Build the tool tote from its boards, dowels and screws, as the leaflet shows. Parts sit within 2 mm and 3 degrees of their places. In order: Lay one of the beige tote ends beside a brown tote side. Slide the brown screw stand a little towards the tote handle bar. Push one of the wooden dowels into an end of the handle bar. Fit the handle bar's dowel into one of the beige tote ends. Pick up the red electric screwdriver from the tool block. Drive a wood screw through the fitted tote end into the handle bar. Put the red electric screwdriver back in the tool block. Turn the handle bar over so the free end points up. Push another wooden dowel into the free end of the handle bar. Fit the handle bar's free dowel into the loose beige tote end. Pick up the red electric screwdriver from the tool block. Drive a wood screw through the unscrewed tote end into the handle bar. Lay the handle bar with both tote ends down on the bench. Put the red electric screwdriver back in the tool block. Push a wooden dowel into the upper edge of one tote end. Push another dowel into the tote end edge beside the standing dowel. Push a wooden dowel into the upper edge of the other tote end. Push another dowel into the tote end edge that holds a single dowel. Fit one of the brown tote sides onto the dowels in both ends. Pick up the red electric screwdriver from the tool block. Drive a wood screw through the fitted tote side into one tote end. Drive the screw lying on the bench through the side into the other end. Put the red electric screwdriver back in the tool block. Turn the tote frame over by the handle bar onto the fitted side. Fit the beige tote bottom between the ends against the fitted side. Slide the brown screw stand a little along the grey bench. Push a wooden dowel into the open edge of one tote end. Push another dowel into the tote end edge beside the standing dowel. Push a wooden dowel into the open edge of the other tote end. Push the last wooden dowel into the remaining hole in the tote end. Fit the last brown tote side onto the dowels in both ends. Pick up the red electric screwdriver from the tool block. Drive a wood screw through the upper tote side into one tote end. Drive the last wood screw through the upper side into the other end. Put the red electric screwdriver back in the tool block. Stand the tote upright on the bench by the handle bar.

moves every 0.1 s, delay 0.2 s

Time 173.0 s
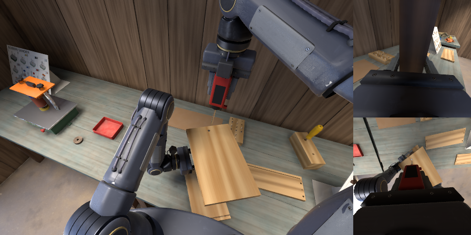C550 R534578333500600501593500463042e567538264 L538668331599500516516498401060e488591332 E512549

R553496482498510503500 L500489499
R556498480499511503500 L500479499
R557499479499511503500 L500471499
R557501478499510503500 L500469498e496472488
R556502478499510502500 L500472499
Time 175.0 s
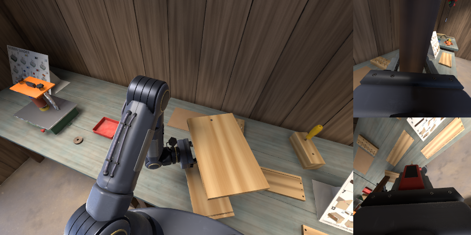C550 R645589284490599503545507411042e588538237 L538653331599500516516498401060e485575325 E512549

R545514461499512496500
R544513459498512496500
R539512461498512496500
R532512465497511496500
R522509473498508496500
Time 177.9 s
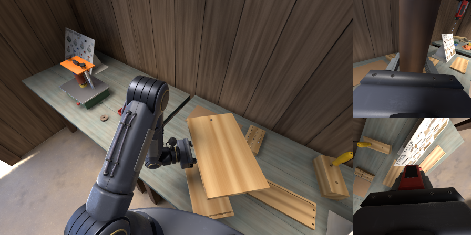C550 R679601254500600499514499401042e602546249 L538653331599500516516498401060e484575324 E512549

B492462572
R498498499 B492466566
B493471557
B494476546
B496482534
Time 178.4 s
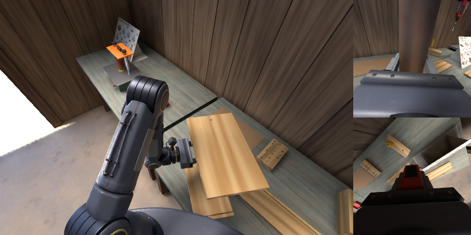C550 R678601254500600499514499401042e601545248 L538653332599500516516498401060e483575325 E512549

B497489521
hold
hold
hold
hold
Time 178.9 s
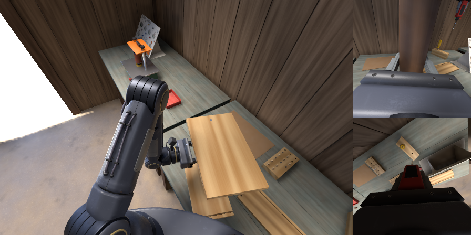C550 R678601254500600499514499401042e600545247 L537653332599500516516498401060e484575326 E512549

hold
hold
hold
R498499499500499500500
R498509499500495500500
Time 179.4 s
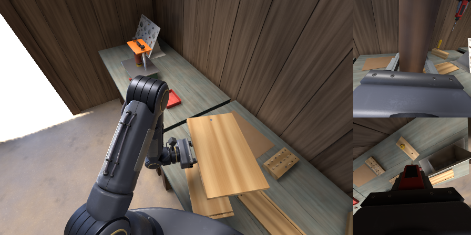C550 R679601254500600499514499401042e600546247 L538653331599500516516498401060e484575326 E512549

R498521499500489500500
R498535498501484500500
R498545498501482499500
R498547499501483499500
R498542499500484500500
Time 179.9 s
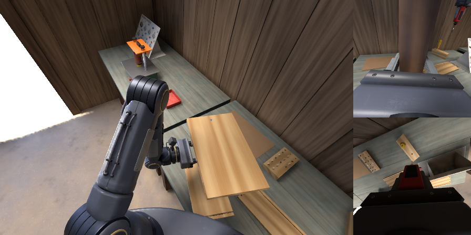C550 R679616253500600500535500406042e601546247 L538653331599500516516498401060e484575326 E512549

R497537499500486500500
R498532498500488499500
R498537498500486499500
R498543499501483500500
R498540499501483500500
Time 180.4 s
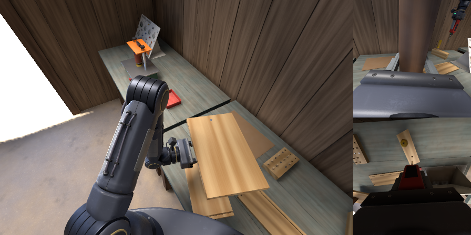C550 R678638253500600500558500419042e605549249 L538653331599500516516498401060e484575326 E512549

R498531499500486499500
R498524499500491499500
R498517499500496500500
R499508499
hold
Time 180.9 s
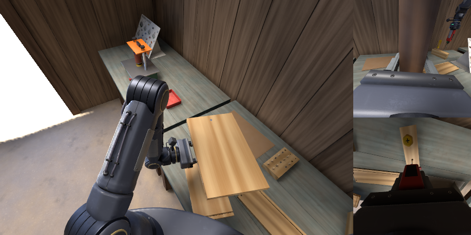C550 R678655253500600501574500433042e611554250 L538653331599500516516498401060e484575326 E512549

hold
hold
R499503499
R499508499
R499510499
R499508499
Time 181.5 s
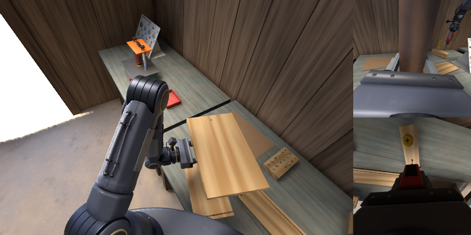C550 R678657253500600501574500433042e613556251 L538653331599500516516498401060e484575326 E512549

R498508499
R498509499
R499509499
R499507499
R499503499
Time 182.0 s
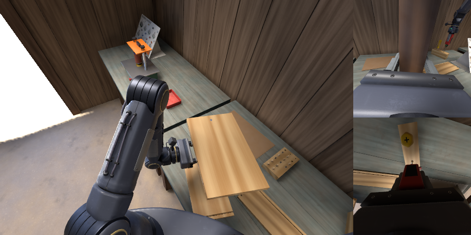C550 R678663253500600501574500433042e615558252 L538653331599500516516498401060e484575326 E512549

hold
hold
R499504499
R499511499
R499515499
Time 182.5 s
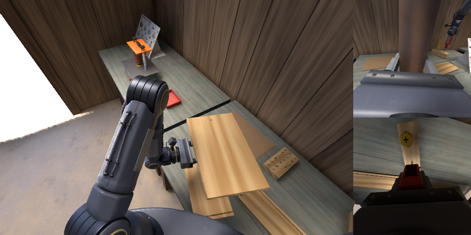C550 R678665253500600501574500433042e616559252 L538653331599500516516498401060e484575326 E512549

R499515499
R498514499
R498510499
R498505499
R498503499500500500524
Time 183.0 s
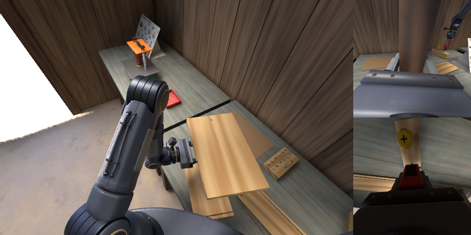C550 R678673253500600501574500433042e619563253 L538653331599500516516498401060e484575326 E512549

hold
hold
hold
hold
hold
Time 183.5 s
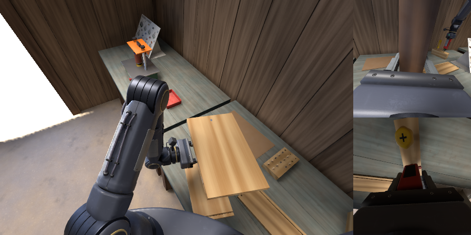C550 R678675253500600501574500433066e620564253 L538653331599500516516498401060e484575326 E512549

hold
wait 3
R500498500
hold
hold
hold
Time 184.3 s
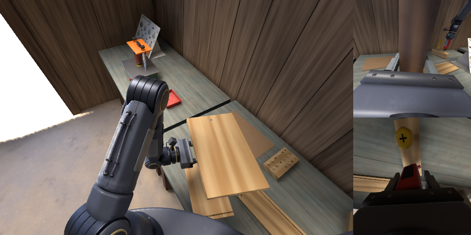C550 R678675253500600501574500433066e620564253 L538653331599500516516498401060e484575326 E512549

R499488499 L496493510501500500500
R499477499 L493486522503500500500
R499469499 L489479536506500501500
R499467499 L487475546509500501500e488483492
R499466499 L487474552512499502500
R498467500 L488473554513499503500
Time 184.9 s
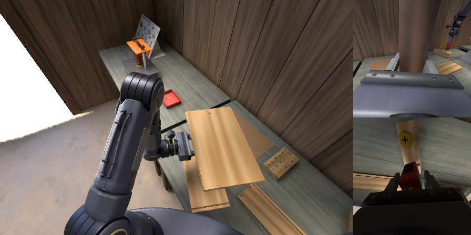C550 R678665253500600501574500433066e615558252 L535647343599501515515507401060e480569323 E512549

R493472503500497500500 L488473556515499504500
R487478508500494500500 L489475554517499504500
R477486516500491500500 L492481544516499504500e500502501
R469492523500488500500 L495485535515499505500
R460496529500486500500 L499490526515499507500
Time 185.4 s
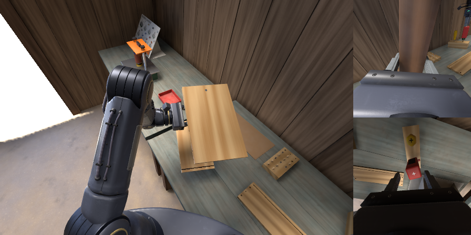C550 R675651256500600501578500437066e607550249 L529635371599504516513537408060e476566322 E512549

R453495534500485500500 L501492522518499508500
R449495537500485500500 L502497513519499509500
R450495537500485501500 L503502504519499511500
R454495534500487501500 L505506493519498512500
R459495530500489500500 L505508484518498512500
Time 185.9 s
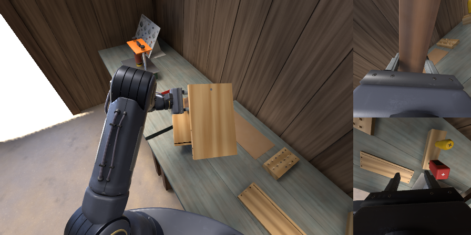C550 R653649273501600501591500460066e595542244 L530633383597514520505569428060e480564319 E512549

R464496525500490500500 L505510473518498513500e518485479
R468497522500492501500 L504512464516498514500
R466497524500494501500 L503514454516497515500
R459496530500496500500 L500515446516497515500
R454495534 L497513441514498514500e520485465
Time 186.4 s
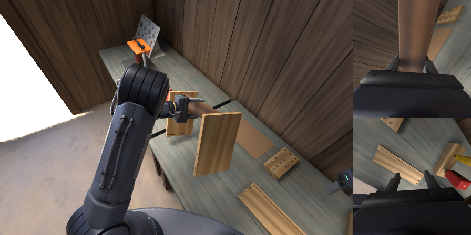C550 R633648288500600500597500477066e591540243 L533639371590528533487590458060e488556307 E512549

R452495535 L494511441510498511500e521490467
R455496533 L494509448506498507500e516495474
R462496528 L494510459503499504500e512500486
R471496521 L497512475501501502500e511508500
R480497514 L498515489e511514510
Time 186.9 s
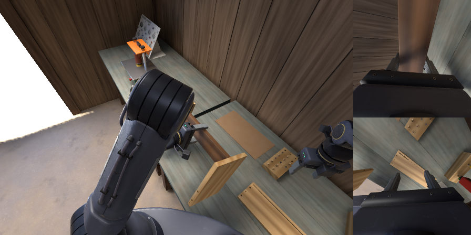C550 R610646306500600500598500479066e588539248 L531646343580537546470593477060e498551292 E512549

R490499507 L499510498e506511509
Le501504503
hold
hold
L499498499501500501500
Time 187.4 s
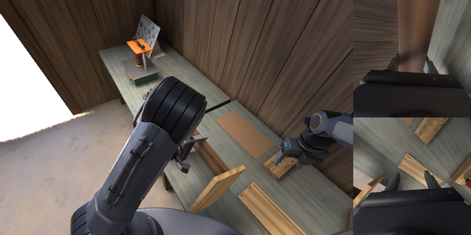C550 R603645311500600500598500479066e588539250 L530652339581538546469592478060e502555295 E512549

R499499499 L499498499
hold
hold
hold
L506503503499500505500
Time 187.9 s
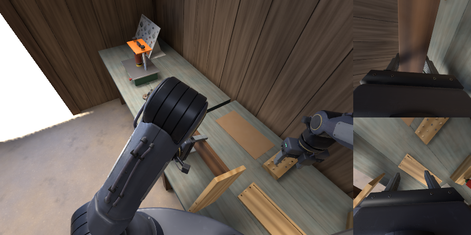C550 R603645311500600500598500479066e588539250 L531652339580538546468592479060e502555295 E512549

L513508508497499509500
L518510510496500510500
L519511510495500511500
L520511511494500513500
L521510512493500514500
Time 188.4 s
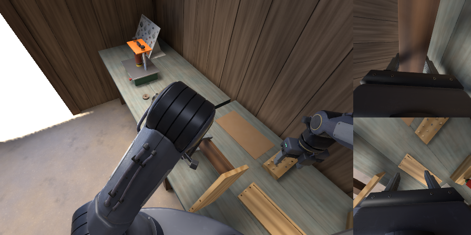C550 R603645311500600500598500479066e588539250 L538657343574551544456586474060e505554289 E512549

L523511513492500514500
L523512513492500514500
L520512512493500513500
L517511510494500511500
L514510509494500510500
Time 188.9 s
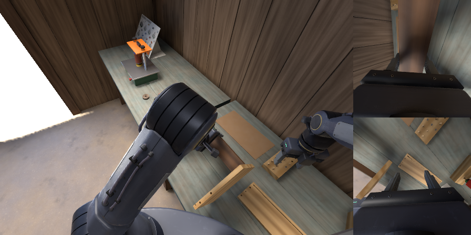C550 R603645311500600500598500479066e588539250 L551665350557574534436567463060e504554291 E512549

L513508509496500508500
L511509508496500508500
L509510504495500508500
L512512505495500510500
L515518508494499513500
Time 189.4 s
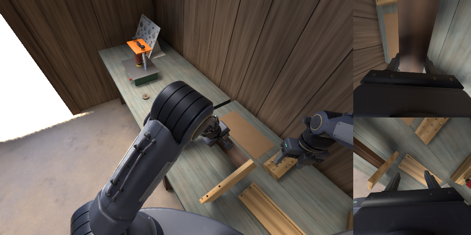C550 R603645311500600500598500479066e588539250 L558671355544586526426552457060e510561294 E512549

L517523510492500515500
L516527511491500517500
L514526509492500516500
L510520505495500511500
L507513503496500508500
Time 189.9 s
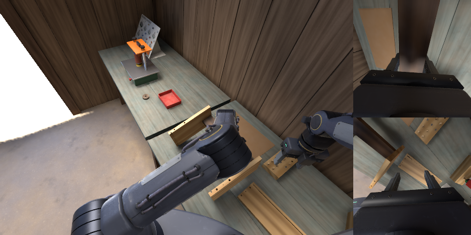C550 R603645311500600500598500479066e587539249 L567685360519597512416523451060e529587290 E512549

L505511503497500507500
L504511503497500506500
L504511502497501506500
L503510502497501506500
L503510502497500506500
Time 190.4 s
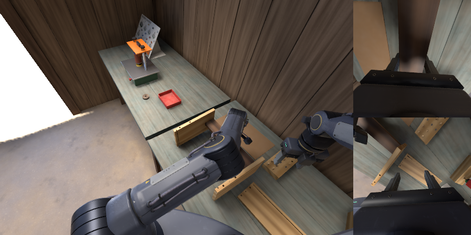C550 R603645311500600500598500479066e587539249 L570692362507600506414509450060e531600295 E512549

L502507502498500504500
L501503500499500502500
hold
hold
L499497499500500500500
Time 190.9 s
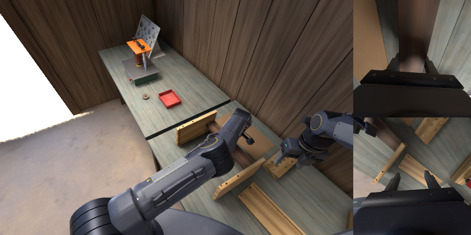C550 R603645311500600500598500479066e587539250 L572697363499600501413500450060e530612301 E512549

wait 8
L499499499500500500526
hold
hold
hold
hold
hold
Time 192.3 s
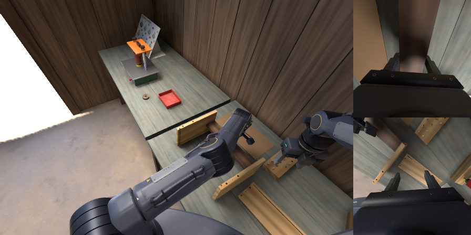C550 R603645311500600500598500479066e587539250 L572697363499600501413500450083e530612301 E512549

hold
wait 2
R506506505500500500493 L498488499
R515515512500500500482 L498476499501500499500
R524524520 L499468500
R530530525500500500471 L500465501501499496500
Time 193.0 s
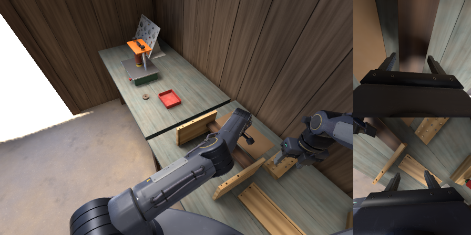C550 R605647313500600500598500479066e589541254 L572694363500600501413500450086e530608300 E512549

R534534528 L501462505501495488500
R535534528500500500487 L501459509502492481500
R532531526 L498457513503489477500
R528528523501500499493 L496456516504488476500
R525524519 L493460517505488479500
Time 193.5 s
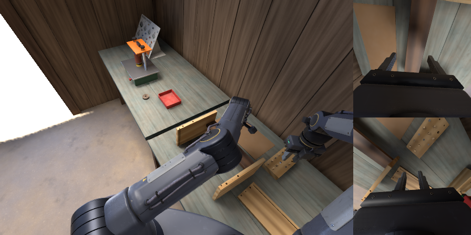C550 R622664327499600499598501479030e598555276 L572675366519598505420519443086e526587296 E512549

R522522518501500499497 L490465517505489482500
R527526522 L484460522507486481500
R532531526 L476453528508483480500
R533532526 L467451532508480480500
R529529524 L461454531508480482500
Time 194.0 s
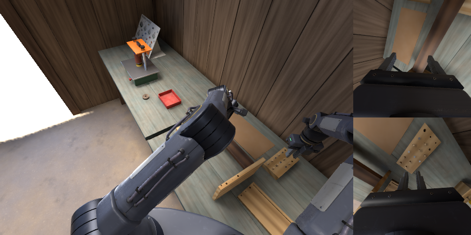C550 R637679339500600499598500479020e606572288 L567653377551582524449552431086e513566296 E512549

R523525519 L455455531508479484500
R515521512 L451460529507478486500
R508519506 L445464526506477488500
R502516502 L442469523505477490500
R500509500 L438472521504477491500
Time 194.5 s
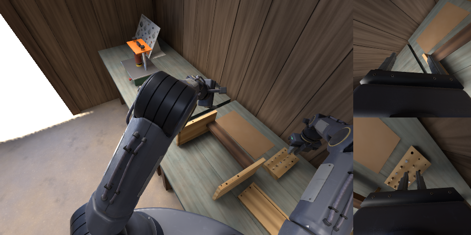C550 R649693348500600499598500479020e612592295 L545631393557560556496570429086e492551296 E512549

L436477517503477492500e489490490
R499499499 L433482513502476493500
R499499499 L432486509501476494500
L430491504498476495500
L431495499497476495500
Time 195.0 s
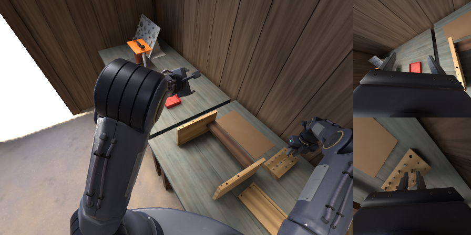C550 R650697349500600500598500479020e612594296 L511618403535549580536572440086e485544291 E512549

L430500494495476495500
L430504489493476496500
L431510482490476496500
L436514476488477496500
L439519469486477495500
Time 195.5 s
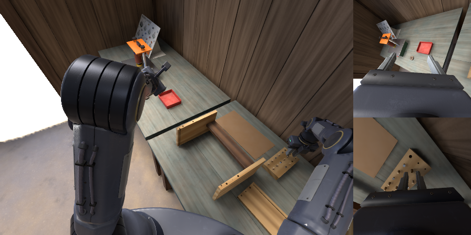C550 R650697349500600500598500479020e612594296 L475618400503555583564563456086e474540287 E512549

L445523462483477495500
L453527454479478494500
L462527449477481492500
L474526447477484491500
L486524450478487491500
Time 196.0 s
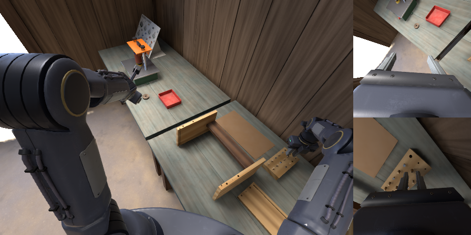C550 R650697349500600500598500479020e612594296 L446630381480579558585544471086e453537283 E512549

L496520456480491491500
L501516460482493491500
L507514460481494490500
L513513458480495488500
L513508466484497490500
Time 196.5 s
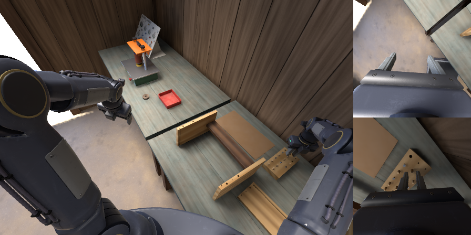C550 R650697349500600500598500479020e612594296 L441641359485596525595521477086e445537282 E512549

L509505477489498493500
L505503488494499496500
hold
hold
L499499499
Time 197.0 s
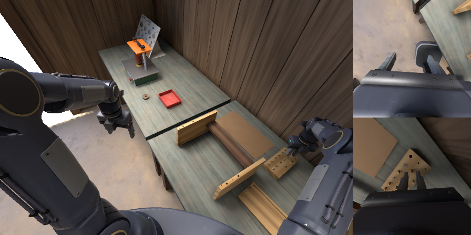C550 R650697349500600500598500479020e612594296 L447645344499600500598501479086e443538283 E512549

R499500499
R499506500
R500513500
R500516500
R500513499
R499507499
